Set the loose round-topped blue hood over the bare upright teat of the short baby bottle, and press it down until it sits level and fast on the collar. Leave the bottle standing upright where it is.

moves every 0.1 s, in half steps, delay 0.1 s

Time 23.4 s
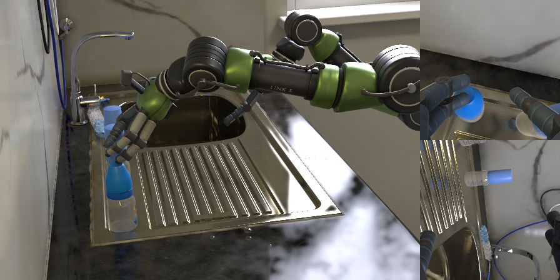C521 R503612623405528484473404496126t500425646i512574647m488574647e620630636 L452612543430568477470501595046t500532645i512469646m488469645e582583534

L511576503
L511576503m500499503
L511576503m500499504
L510572503
L508556502m500499505
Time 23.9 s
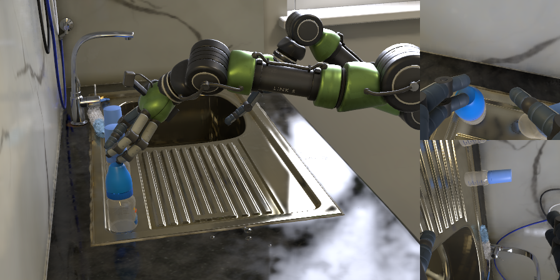C521 R503612623405528484473404496126t500425646i512574647m488574647e620630636 L452612543429566475470503595047t500532645i512469646m488469644e582583535

L506536502
L506518502m500499505
L504504499
L502494499m500500504
L503486497509500498500
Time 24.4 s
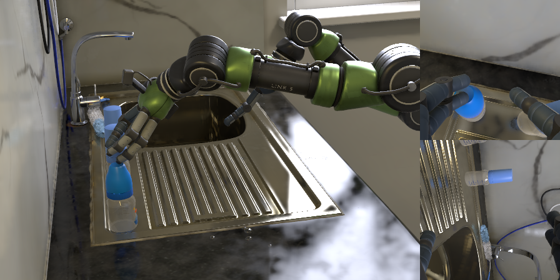C521 R502612623405528484472404496126t500425646i512574647m488574647e620630636 L452612544431569476470503595047t500532645i512469646m488468648e582582535

L503486497
L503488497m500501500
Lm500501498
Lm500501497
hold
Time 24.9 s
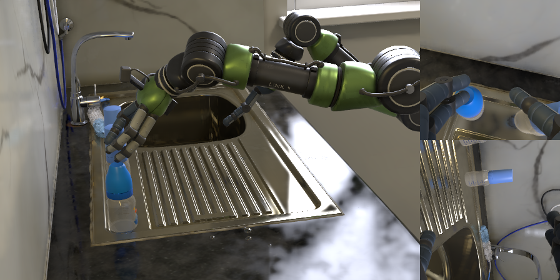C521 R502612623405528484472404495126t500425646i512574647m488574647e620630636 L452610543432570478470500595046t500532645i512469646m488469649e582583534

hold
L515484505t500508500i500493500m500492499
L533468510t500512500i500488500m500488499
L561452519
L585446524
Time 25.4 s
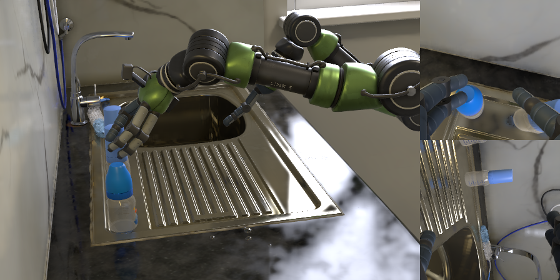C521 R502612623405528484472404495126t500425646i512574647m488574647e620630636 L455607544431569479470500595062t500540645i512461646m488461647e584587535

L602450529m500497500
L610458531i500499500
L602468529
L587476524
L558484515
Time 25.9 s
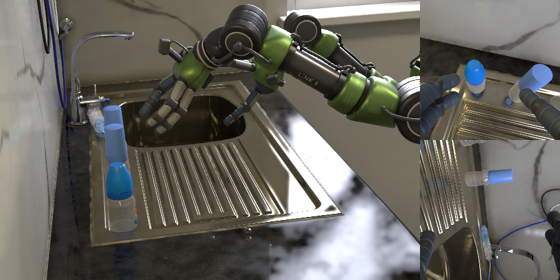C521 R502612623405528484472404496126t500425646i512574647m488574647e620630636 L473599550431569479470500595070t500544645i512457646m488457646e594601538

hold
hold
hold
hold
hold
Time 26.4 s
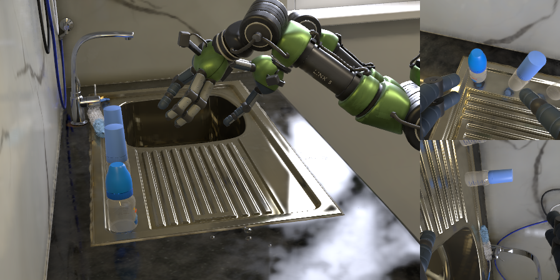C521 R502612623405528484472404496126t500425646i512574647m488574647e620630636 L479598552431570479470500595070t500544645i512457646m488457646e596603538

hold
hold
hold
hold
hold
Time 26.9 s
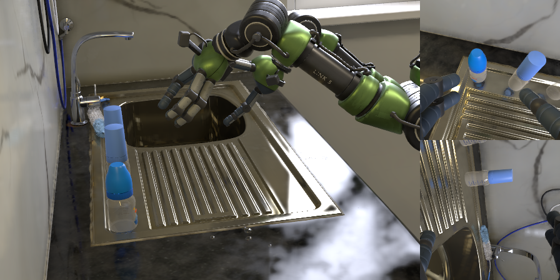C521 R502612623405528484472404496126t500425646i512574647m488574647e620630636 L479597552431570479470500595070t500544645i512457646m488457646e596603538

hold
hold
hold
hold
hold
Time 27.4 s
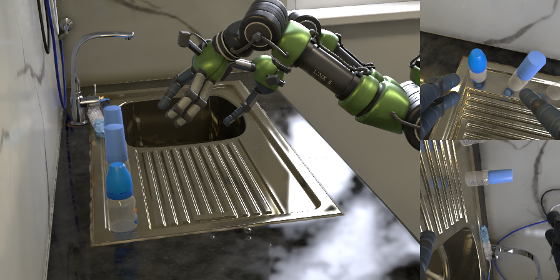C521 R502612623405528484472404496126t500425646i512574647m488574647e620630636 L479597552431570479470500595070t500544645i512457646m488457646e596603538

done
